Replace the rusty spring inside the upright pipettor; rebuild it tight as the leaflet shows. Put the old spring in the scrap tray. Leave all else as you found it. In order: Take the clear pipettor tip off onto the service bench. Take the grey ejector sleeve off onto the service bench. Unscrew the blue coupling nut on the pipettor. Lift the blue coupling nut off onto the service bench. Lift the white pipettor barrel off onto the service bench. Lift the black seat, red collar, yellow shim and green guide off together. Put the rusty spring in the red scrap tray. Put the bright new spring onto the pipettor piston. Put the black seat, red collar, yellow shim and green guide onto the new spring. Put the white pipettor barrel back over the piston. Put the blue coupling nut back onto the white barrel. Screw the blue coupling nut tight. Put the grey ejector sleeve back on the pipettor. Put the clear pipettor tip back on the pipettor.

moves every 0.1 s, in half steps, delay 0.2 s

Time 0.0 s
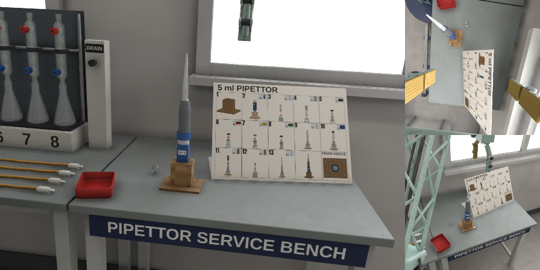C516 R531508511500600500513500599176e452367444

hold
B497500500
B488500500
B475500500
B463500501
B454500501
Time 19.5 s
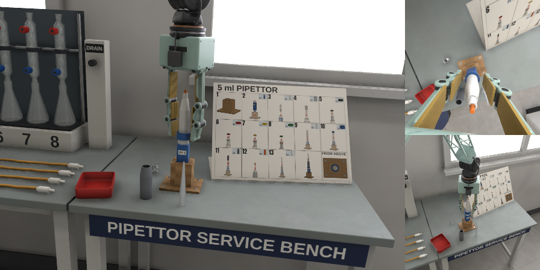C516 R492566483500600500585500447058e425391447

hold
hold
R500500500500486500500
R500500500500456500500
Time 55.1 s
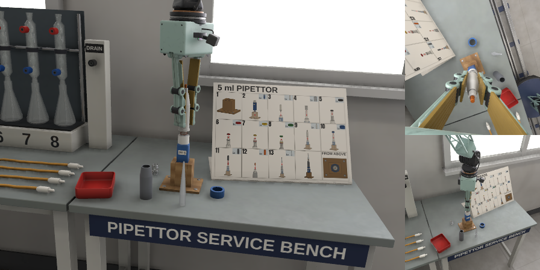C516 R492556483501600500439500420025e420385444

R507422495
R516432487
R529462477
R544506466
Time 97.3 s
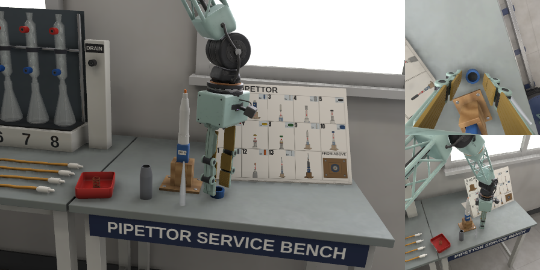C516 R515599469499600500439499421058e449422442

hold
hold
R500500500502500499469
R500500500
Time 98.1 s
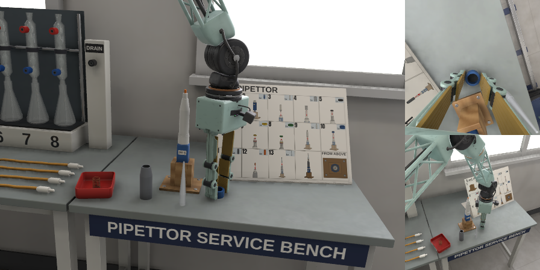C516 R515601469500600501439500421037e449422442

hold
hold
R500474500500494500500
R500446500500486500500
R498416501498478501500
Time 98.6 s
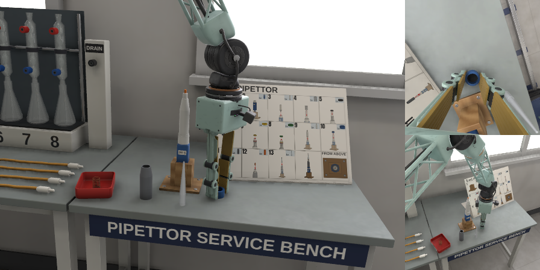C516 R515601469500600501439500421036e449422442

R498406501498472501500
R496398502499470503500
R494398502499468503500
R493400505499468503500
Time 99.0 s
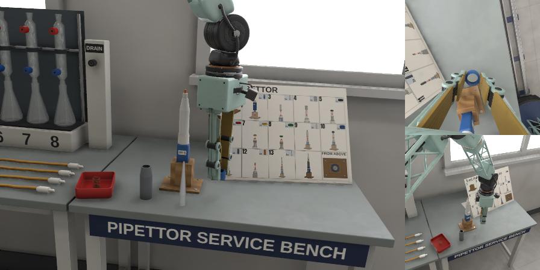C516 R515584470501600500453501412036e443410440

R492398506499470503500
R488398507499470503500
R482400510499468503500
R479400511499468503500
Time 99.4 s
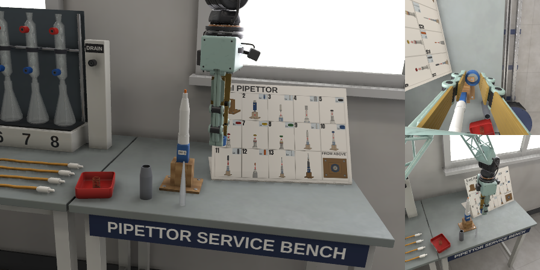C516 R514562470501600500475501403036e434396437

R474404516499468503500
R461410521499468503500
R449420529499470503500
R438450533499472503500
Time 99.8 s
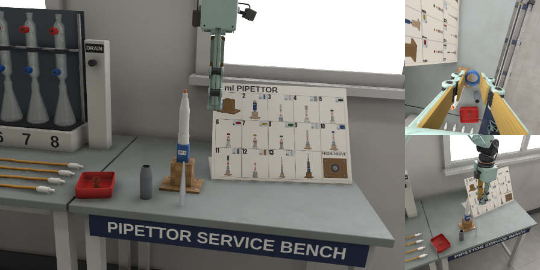C516 R509540473501600500499500400036e423383435

R433482538499474503500
R444508533499478503500
R462516523501484502500
R482514510
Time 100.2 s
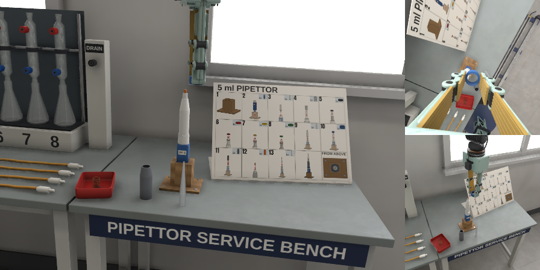C516 R495528481501600500523499403036e410373438

hold
R500500500501500502500
hold
R500502500
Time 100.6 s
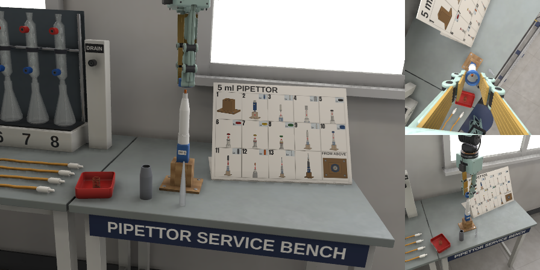C516 R491530483501600500528500404036e409373438

R498514501
R498532501
R500548500
R500558500
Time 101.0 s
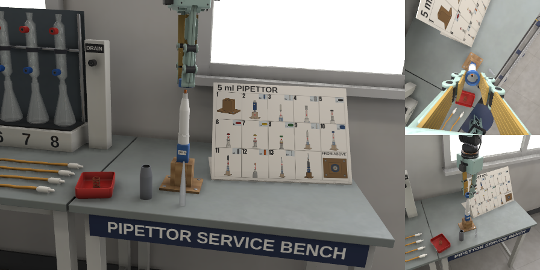C516 R491532483500600500528500404036e410373439

R500566500
R500568500
R500570500
R500568500
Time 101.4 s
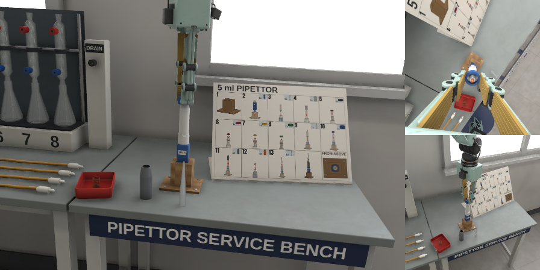C516 R491544483500600500528500404036e415379442

R500564500
R500554500
R500538500
R500522500
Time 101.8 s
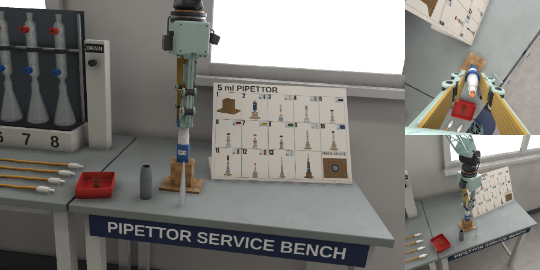C516 R491559483500600500528500404036e422387445

R498510501
R500506500
hold
hold
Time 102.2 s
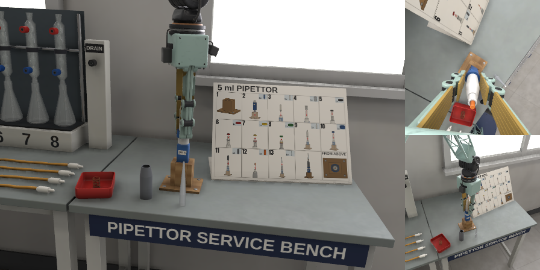C516 R491565482500600500528500404036e424390446

R501502502500534500500
R501500502500566500500
R501500502500578500500
R501500502500580500500
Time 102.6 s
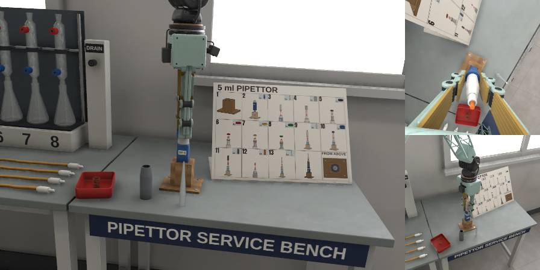C516 R491565483500600500504500400036e424390446

R501500502500580500500
R501500502500578500500
R501500502500578500500
R500500500502580499500
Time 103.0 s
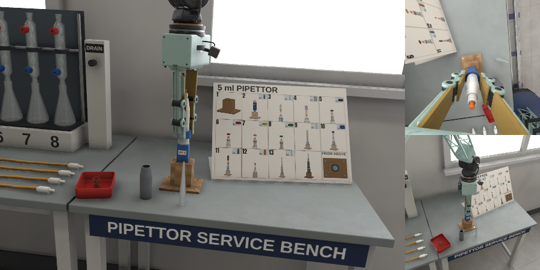C516 R491565483500600500446500416036e424390447

R500500500502580499500
R501500502500578500500
R500500500500578500500
R500500500502578499500
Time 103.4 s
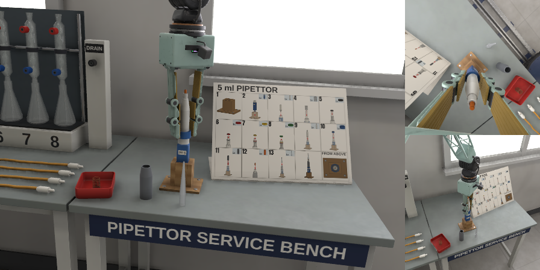C516 R491565483500600500411500455036e424390446

R500500500502578499500
R500500500500578500500
R500500500500578500500
R500500500500578500500
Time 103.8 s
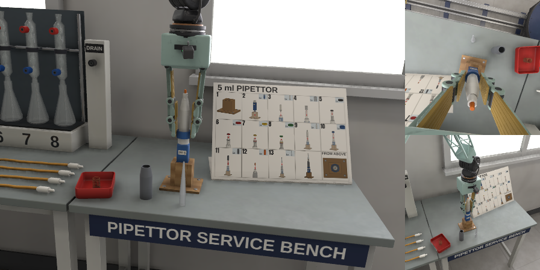C516 R491565483500600500401500514036e424390446

R500500500500578500500
R500500500500578500500
R500500500500578500500
R500500500500578500500
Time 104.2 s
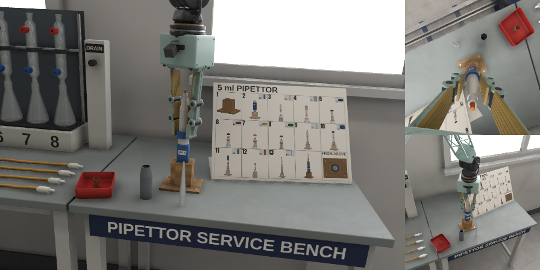C516 R492565483500600500426500568036e424390446

R498500501500580500500
R498500501500578500500
R498500501500578500500
R500500500500578500500
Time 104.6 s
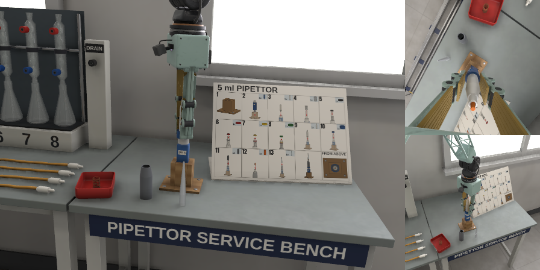C516 R492565483500600500478500598036e424390446

R498500501500578500500
R498500501500578500500
R499500503500578500500
R499500503500578500500
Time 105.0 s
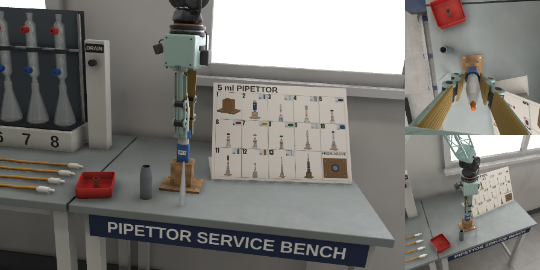C516 R492565482500600500538500593036e424390446

R499500503500578500500
R499500503500578500500
R499500503500578500500
R499500503500578500500
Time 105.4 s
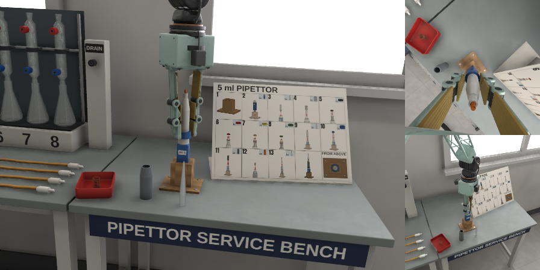C516 R491565482500600500584500555036e424390446

R501500502501578502500
R501500502501578502500
R499500503500578500500
R499500503500578500500
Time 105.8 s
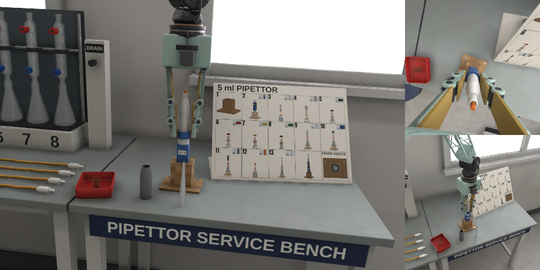C516 R491565482500600500599500490036e424390446

R501500502503578501500
R501500502502568499500
R501500502500538500500
hold
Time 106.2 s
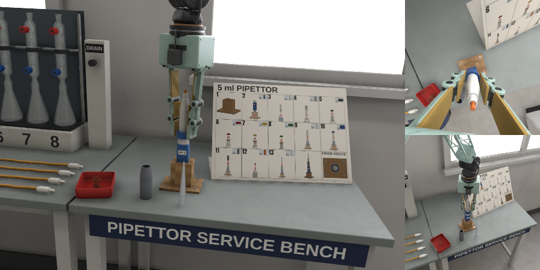C516 R491565482500600500581500442036e424390446

hold
R501500502502498499511
hold
hold
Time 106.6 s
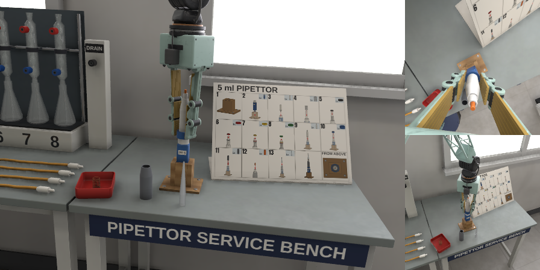C516 R491565482500600500574500433036e424390447

hold
hold
R500500500500476500500
R500500500500442500500
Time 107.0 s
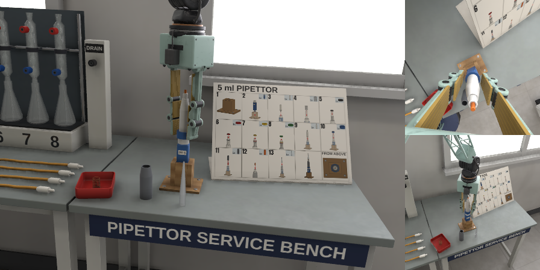C516 R491565483500600500575500434048e424390446

R500500500500422500500
R500500500500420500500
R500500500500420500500
R500500500500420500500
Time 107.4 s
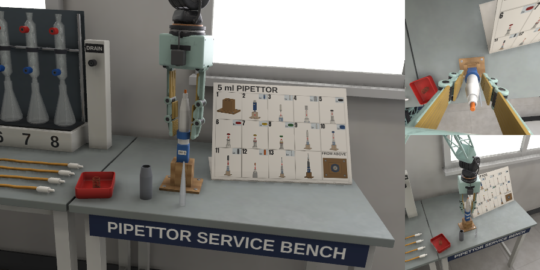C516 R492565483500600500596500473048e424390446

R500500500498420501500
R500500500498420501500
R500502500500420500500
R500500500500420500500
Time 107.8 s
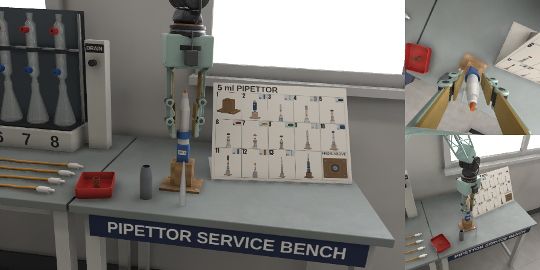C516 R491565483500600500591500541048e425390447

R500500500500420500500
R500500500500420500500
R500500500500420500500
R500500500500420500500
